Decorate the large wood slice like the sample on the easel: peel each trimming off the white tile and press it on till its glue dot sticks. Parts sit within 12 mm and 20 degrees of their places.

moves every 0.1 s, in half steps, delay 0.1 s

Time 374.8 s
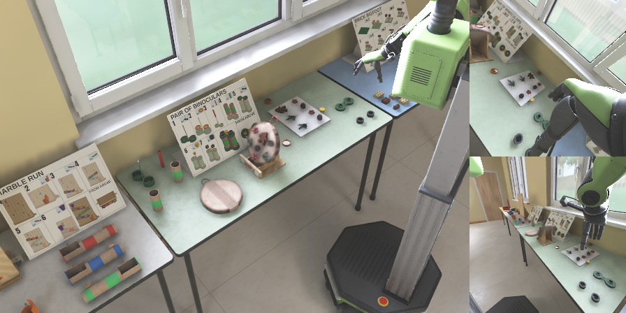C545 R627798671500600500419500559096t515488623i521606624m504606625r487607622e700699666

hold
Rm500498500
Ri498500500m500481499r500489501
Ri496500500m500456485r500458494
Ri495500500m502445462r502437467
Rm502460456r503450448
Ri498500500r502479458
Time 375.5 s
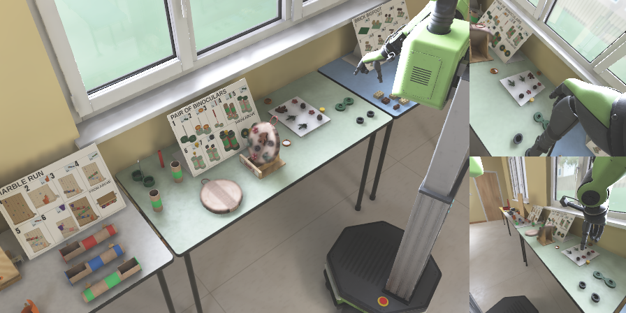C545 R627798671500600500419500559076t515488623i517605624m505552599r488550602e700699666

Rr501496480
Rm500499494r500499493
Rt500501500i500499500m500500495r500500495
R512508503498506499500t500509501i500491501r500501496
R529522509496514498500t500513501i500489501
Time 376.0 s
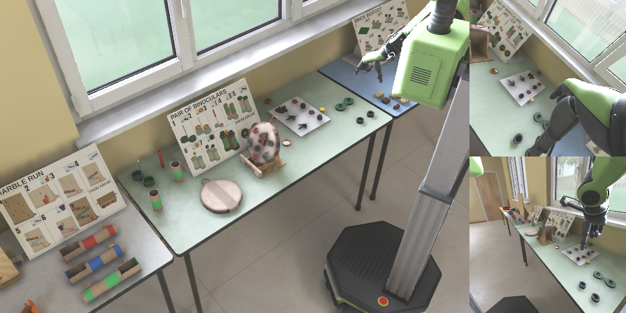C545 R628798671500600500419500559070t515489623i515604624m506543575r490540567e700699666

R551536513495524496500t500515501i500485501
R569548517494534495500t500513500i500486500
R586556520494540495500t500513500i500487500
R598560521494544495500t500514500i500488500
R605560520496548494500t500503500i500498500
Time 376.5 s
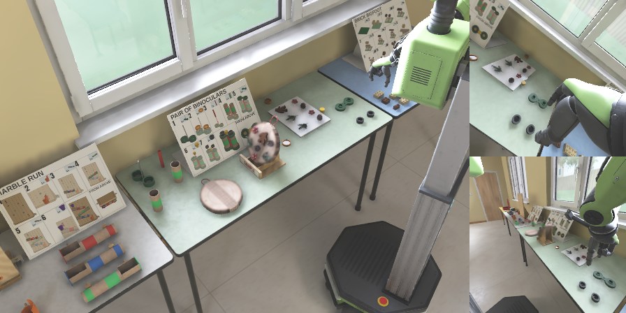C545 R644810675503600494439506579037t515511624i516582625m506544574r490540566e707705661

R610558520496548494500t501512499i501488499m500500498r500500498
R611554516496548494500t500501500i500496500m501500500r500499500
R612552514497548497500t499503500i499497500m500500501r500500501
R616550512500548496500t500507499i500493499m500500501r500500501
R617546510502546496500t501523495i502478494m500500497r500501498
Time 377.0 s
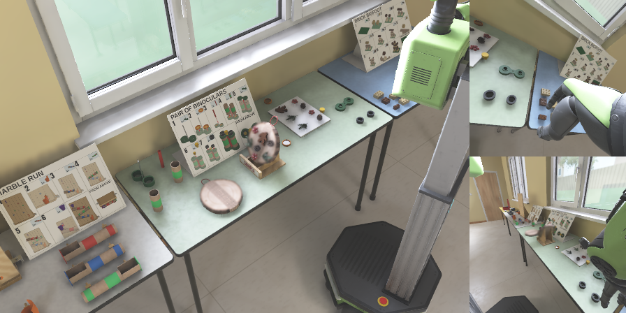C545 R674825680503599489479511597025t515519624i515573625m506543574r490540566e719714649

R618542506502546496500t500506499i500494499m500500499r500500499
R620540503503546497500t500492501i499510502m500500501r500500501
R621536501503546497500r500500501
R620534498505546498500
R621532496507546499500
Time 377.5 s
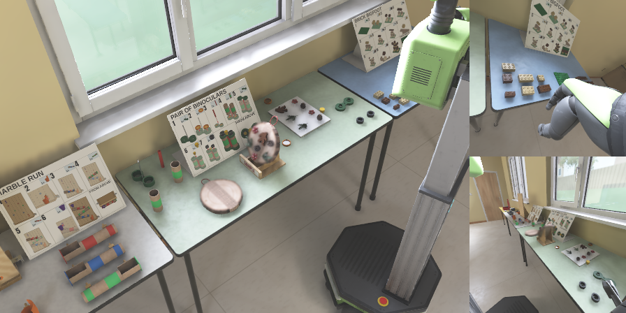C545 R706836681501600491521509597022t515521624i515573625m506543574r490540566e726721637

R621530492507546499500
R614524491509542500500
R604520491510538498500
R580514493508530497500
R561510493507524499500
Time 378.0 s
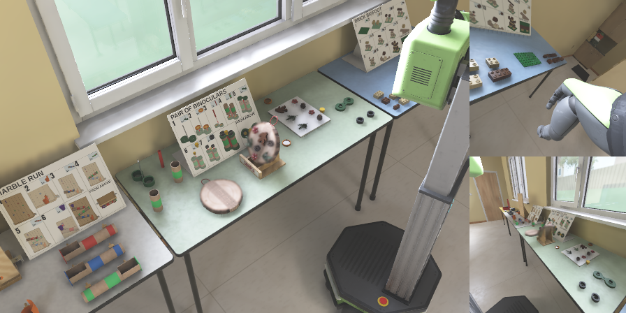C545 R733843679498600497554503584025t515519624i515574625m506543574r490540566e729729626

R537506495505514498500
R516502499
hold
R500500500500500500500
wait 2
B500500506
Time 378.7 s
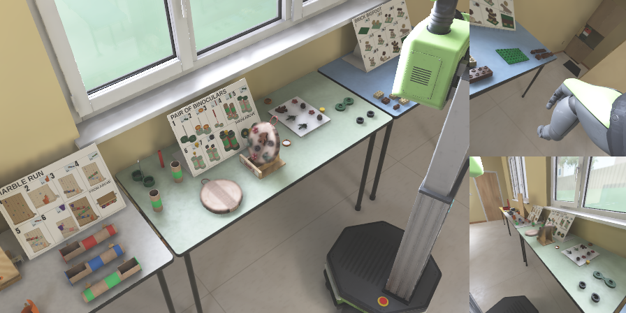C545 R742844679499600501563500577025t515519624i515574625m506543574r490540566e728732624

B500500521
B500500538
R495498502 B500500546
B500500540
B500500523
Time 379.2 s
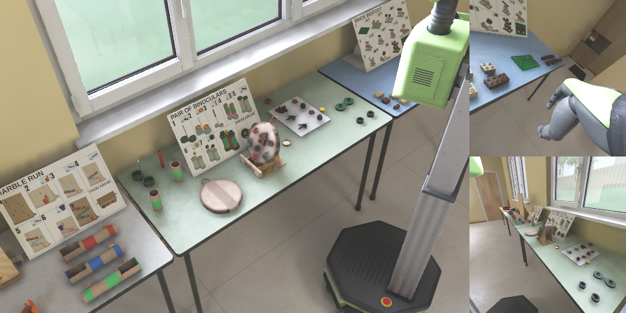C545 R730844687499600501556500583025t515519624i515574625m506543574r490540566e721732631

R503500497 B501500510
R506500496 B504500511
B507500523
R495500502 B511500536
B514501547
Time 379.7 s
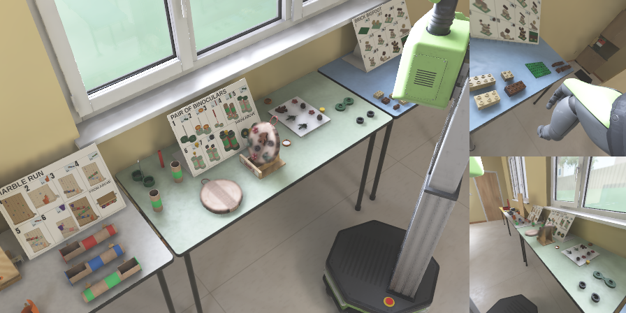C545 R719844693499600501550500587025t515519624i515574625m506543574r490540566e714732637

B517501557
R498498499 B520501564
R498498499 B522501570
B523502576
R496500500 B524502580
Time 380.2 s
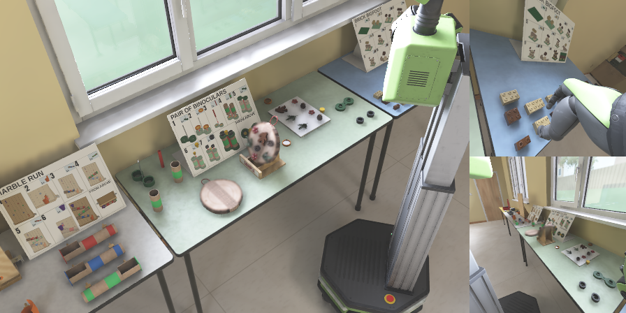C545 R677844709499600500530500595025t515519624i515574625m506543574r490540566e685732652

B524502581
B524502580
B524502578
B523502573
B521502568
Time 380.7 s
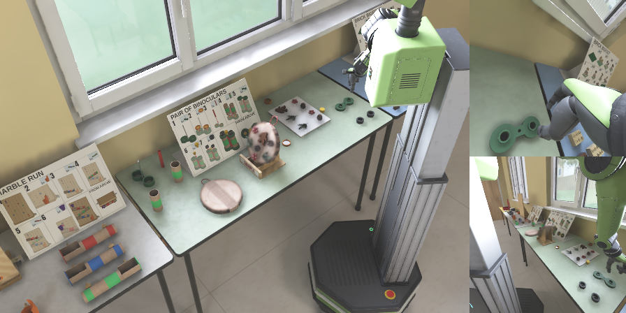C545 R617844715499600500501500600025t515519624i515574625m506543574r490540566e641732663

B518501561
B516501552
R504498500 B513501543
B510501532
R502500501 B506500520
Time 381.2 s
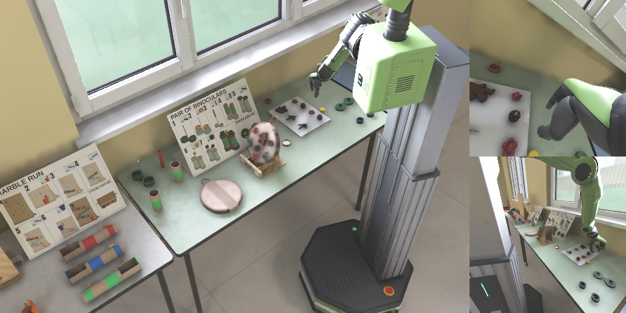C545 R573844708499600500480500598025t515519624i515574625m506543574r490540566e608732663

B503500510
R504500502
hold
hold
hold
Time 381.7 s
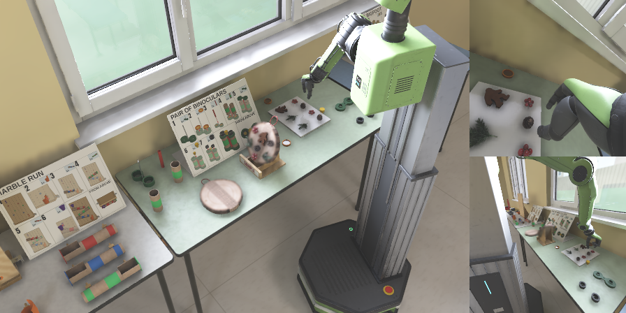C545 R566844706499600500476500597025t515519624i515574625m506543574r490540566e602732662

R494514499
R489528499
R487540499502500501500
R485546500
R487550499
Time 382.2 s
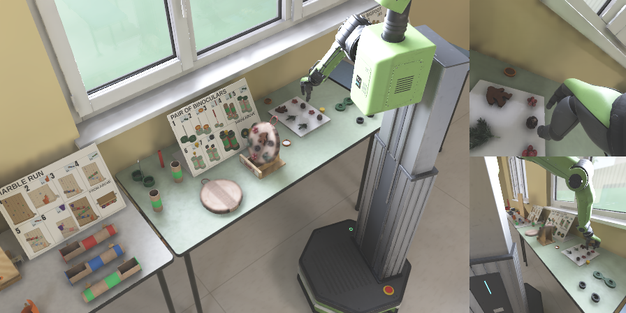C545 R565849706499600500476500597025t515519624i515574625m506543574r490540566e602739659

R491548500500502500500
R494542499
R496534500
R498524499501500498500
R500514500501502498500
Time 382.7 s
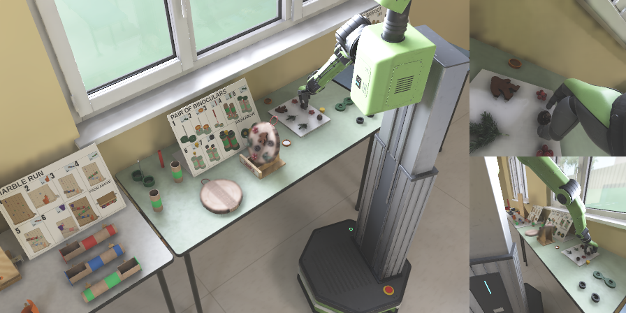C545 R563861706499600500477500597025t515519624i515574625m506543574r490540566e596753649

R500510500
R501512498
hold
Rt500501501
hold
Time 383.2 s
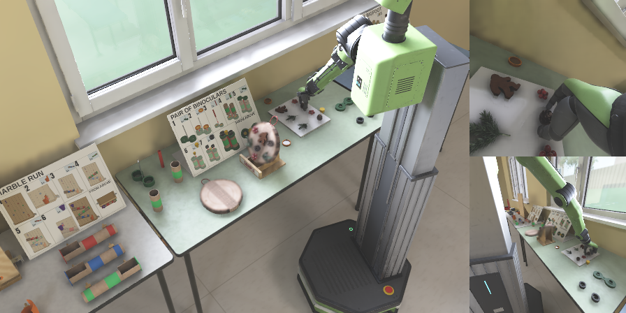C545 R562863706499600501478499597024t515519624i515573625m506543574r490540566e593756647

hold
R500502500
R500494500i499500500
R499494502500500500500t499498500
Ri500499500
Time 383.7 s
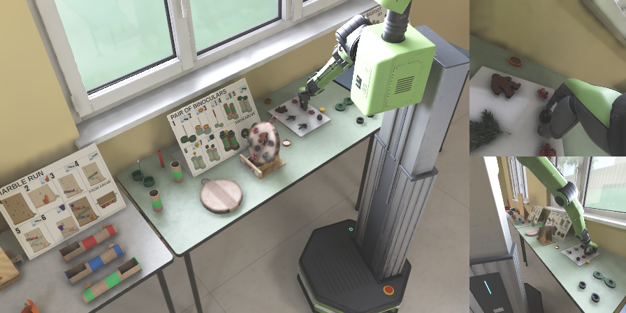C545 R563862706499600500478500597024t515521625i515575625m506543574r490540566e595754648

R500496496
hold
hold
Rt500505500i500496500
Ri500495500
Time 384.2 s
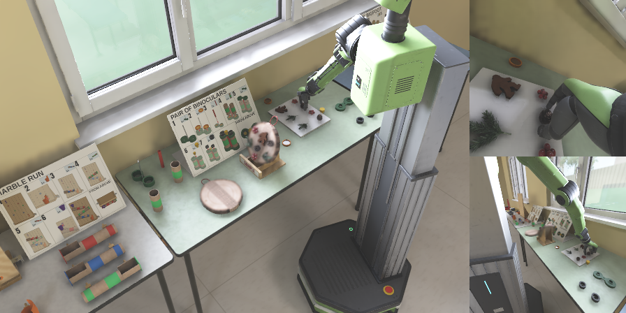C545 R562862705499600500477500597024t515520625i515574625m506543574r490540566e596754649

Rt500505500i500495500
Rt500505500i500495500
Rt500505500i500495500
Rt500500499i500495500
Rt500498500i500494500
